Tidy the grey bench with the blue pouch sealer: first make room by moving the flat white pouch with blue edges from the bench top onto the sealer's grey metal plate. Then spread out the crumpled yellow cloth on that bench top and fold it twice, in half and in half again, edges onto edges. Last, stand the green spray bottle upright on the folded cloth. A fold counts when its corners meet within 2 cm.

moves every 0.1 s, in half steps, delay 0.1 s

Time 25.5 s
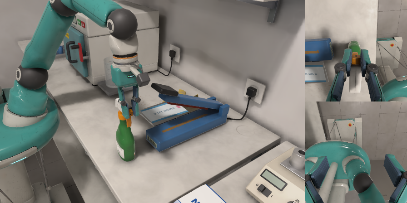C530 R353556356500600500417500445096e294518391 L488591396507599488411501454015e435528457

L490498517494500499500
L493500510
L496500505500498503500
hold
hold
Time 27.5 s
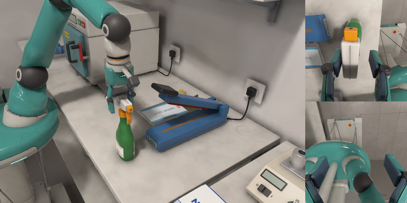C530 R353556356500600500417500445096e294518391 L480597410500600500411500454051e432525463

hold
hold
L504498505500498500493
L506498508500498500479
L505496511
L504494509500500500470
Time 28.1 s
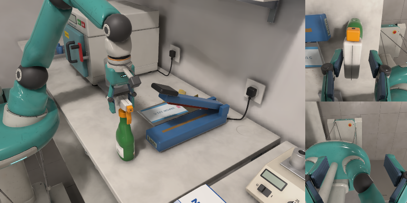C530 R353556356500600500417500445096e294518391 L481597412500600500412500453038e432525463

L501498504
L500500500500500500490
L498498501500500500490
L498498501500500500490
hold
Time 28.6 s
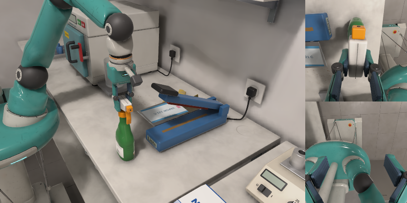C530 R353556356500600500417500445096e294518391 L482597412500600500412500453023e432525463

L500500500
hold
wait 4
L502486496
L506476488
L517474466
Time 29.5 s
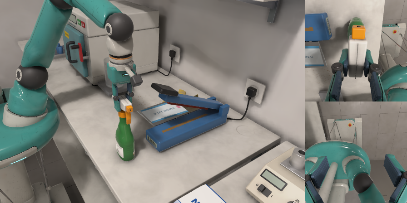C530 R354556356500600500417500445096e294518391 L482595412500600500412500453023e433526462

L528478443
L535488433
L537494432
L529500445
L520504459
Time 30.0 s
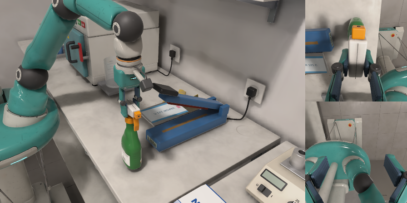C530 R354556356500600500417500445096e294518391 L490593396500600500412500453023e441534447

L511510477
L504514492
L500510500
hold
hold
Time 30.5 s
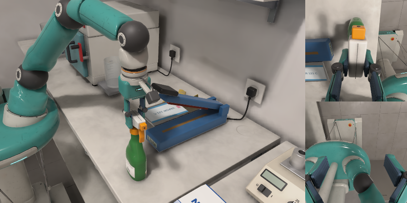C530 R353556356500600500417500445096e294518391 L492597391500600500412500453023e443536444

hold
L500502500500500500510
L500502500500500500524
hold
L500496500500500500527
L498478501
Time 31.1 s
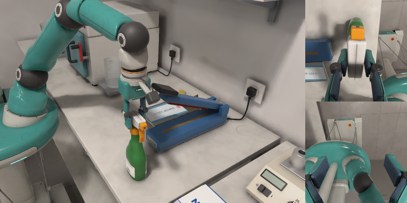C530 R354556356500600500417500445096e294518391 L492597391500600500412500453045e443537444

L497460502500500500516
L497438507
L494426516500502500500
L482440547500510500495
L468464579500518500489
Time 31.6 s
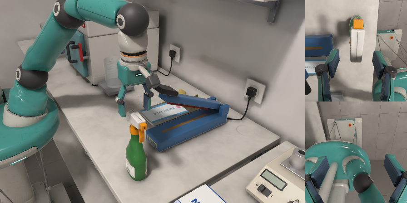C530 R354556356500600500417500445096e294518391 L491584394500600500411500454061e440533447

L461482600500520500500
L460492605500520500489
L466500603500522500500
L474506605501524502494
L485514607501524502500
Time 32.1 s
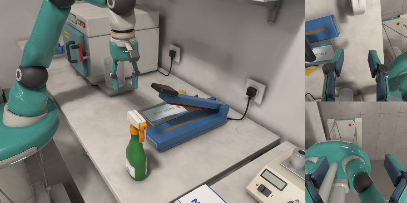C530 R353556356500600500417500445096e294518391 L482581421501600499404501473043e427523470

L497522606501524502494
L507530603501524502500
L515536603502526499494
L519540602502526499500
L520540599502524499494
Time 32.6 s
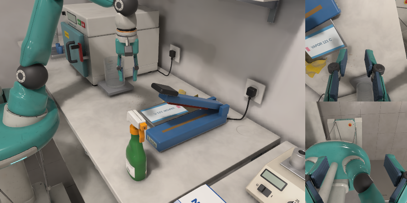C530 R353556356500600500417500445096e294518391 L484590449500600499400500496028e419521480

L526542597502524499500
L530544594502524499496
L541548588503524500500
L551552581500524500500
L561556574500522500497
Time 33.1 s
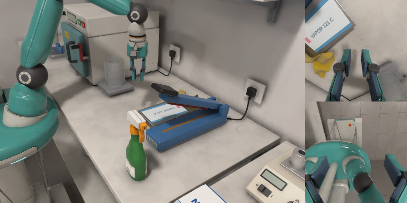C530 R353556356500600500417500445096e294518391 L495604476500600499402500520019e426524481

L566556568502520499495
L573558561502520499500
L577558556502520499500
L573556551502518499500
L567552545502516499500
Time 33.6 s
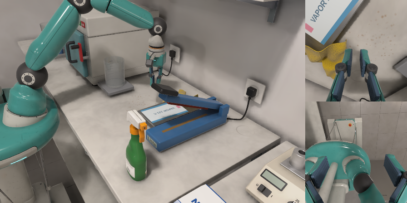C530 R353556356500600500417500445096e294518391 L512618491500600499407500537014e446538485

L552540534502512499500
L536526523500508497497
L520512510500504497500
hold
hold
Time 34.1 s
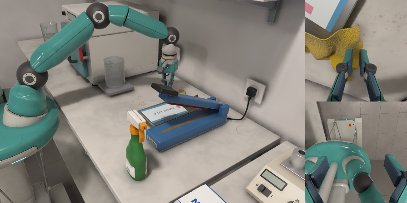C530 R353556356500600500417500445096e294518391 L522626498500600500410500544011e454547487

L500498500500500500500
L500498500
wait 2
L499510498
L500526497
L500544497
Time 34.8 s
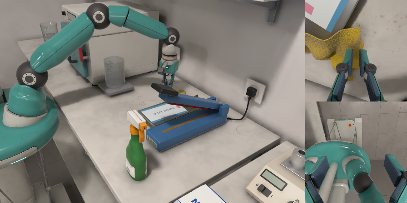C530 R353556356500600500417500445096e294518391 L522629497500600500410500544011e454548487

L499554498
L500552500
L500542500
L500534500
L497536500
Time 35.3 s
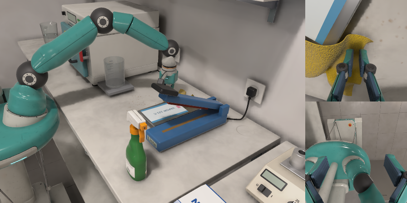C530 R353556356500600500417500445096e294518391 L522640497500600500410500544011e458552487

L501516502
hold
hold
hold
hold
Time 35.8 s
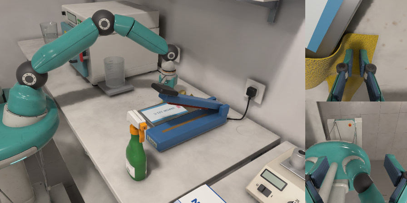C530 R353556356500600500417500445096e294518391 L522643497501600500410501544011e458553487

hold
hold
hold
hold
hold
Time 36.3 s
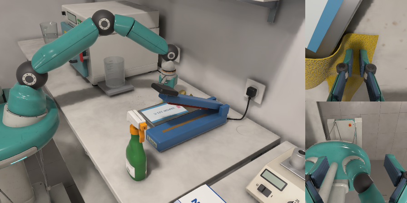C530 R353556356500600500417500445096e294518391 L522643497501600500410501544011e458553487

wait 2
L491504511500502500500
L483504524500504500500
L474504539501506502500
L467504546500510503500
L463504551498510501500
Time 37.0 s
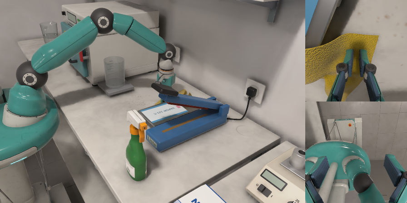C530 R353556356500600500417500445096e294518391 L518643502501600500412500547011e455551490

L464504553500510500500
L464504553501510502500
L465504550501510502500
L470504541
L476504532500504500500
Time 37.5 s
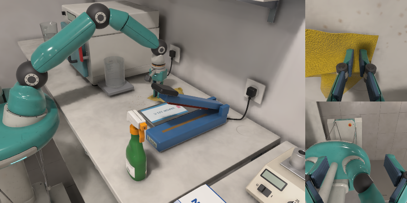C530 R353556356500600500417500445096e294518391 L510643516501600500417501555011e451548495

L487504519501504502500
hold
hold
hold
hold
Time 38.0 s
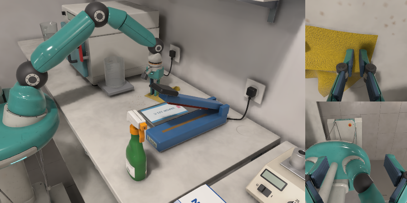C530 R353556356500600500417500445096e294518391 L508643519501600500417500556011e450548496

hold
hold
hold
hold
L486504491498498501500
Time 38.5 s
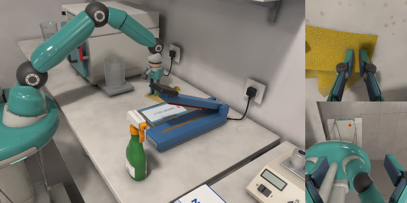C530 R353556356500600500417500445096e294518391 L508643519500600500417500556011e450548496

L470504482498494501500
L453504469500492500500
L440504457501490502500
L432504453500488503500
L429504453498488501500
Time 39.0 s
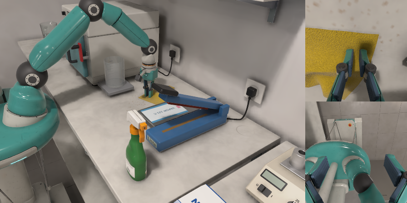C530 R353556356500600500417500445096e294518391 L497643512501600500414500551011e443538493

L429504453498488501500
L429504450500486503500
L434504446500486503500
L441504442498484501500
L449504443498478501500
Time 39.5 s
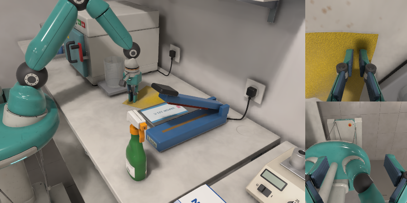C530 R353556356500600500417500445096e294518391 L479643499501600500408501540011e433529488

L458504444500470503500
L464504440500466503500
L469504436498464501500
L471504435498464501500
L472504437498464501500
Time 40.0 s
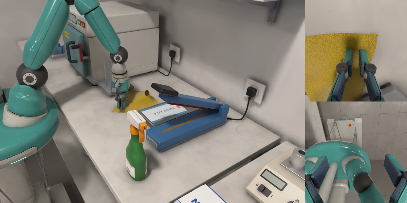C530 R353556356500600500417500445096e294518391 L469643484501600500401501512011e428525484

L474502440498466501500
L476502446500470500500
L481504457500478500500
L486504471498484501500
L494502485
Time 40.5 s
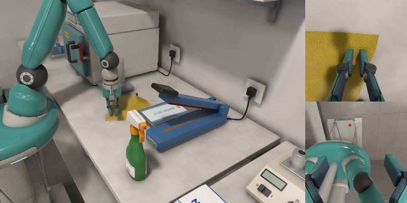C530 R353556356500600500417500445096e294518391 L463643471501600500401501486011e426524481

hold
hold
hold
L498504497500494500500
L495504494500488500500
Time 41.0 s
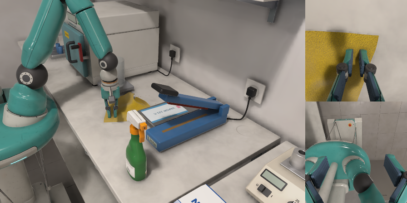C530 R353556356500600500417500445096e294518391 L463643469500600500401500483011e426524481

L495502489500480500500
L495502486501472502500
L496504484501466502500
L494504482500464500500
L493504480500464500500
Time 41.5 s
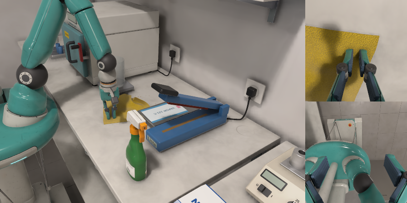C530 R353556356500600500417500445096e294518391 L461643466500600500408501460011e426524481

L493502480498464501500
L493502480498464501500
L493504483500462500500
L492504481500462500500
L493502480500464500500
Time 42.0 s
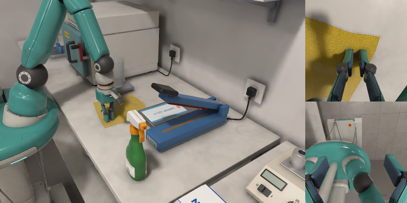C530 R353556356500600500417500445096e294518391 L460643461501600500427501432011e426523480

L493502480501464502500
L493502483500462503500
L493502483498462501500
L493502480500464500500
L493502480500464500500
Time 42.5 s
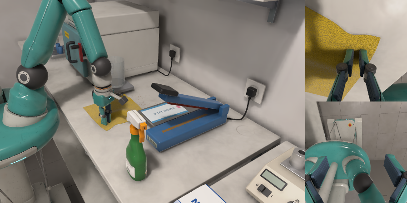C530 R353556356500600500417500445096e294518391 L458643456501600500457501410011e427523478

L492502481500462500500
L492502481500462500500
L493502483498464501500
L494502482498464501500
L493502480500462500500
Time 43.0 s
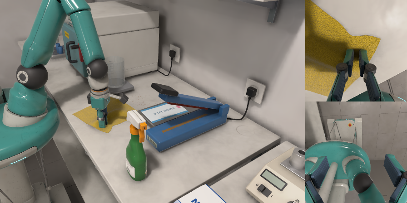C530 R353556356500600500417500445096e294518391 L456643452501600500486500401011e427524477

L492502479500462500500
L492502481498464501500
L492502481498464501500
L490502480500462500500
L492502479501462502500
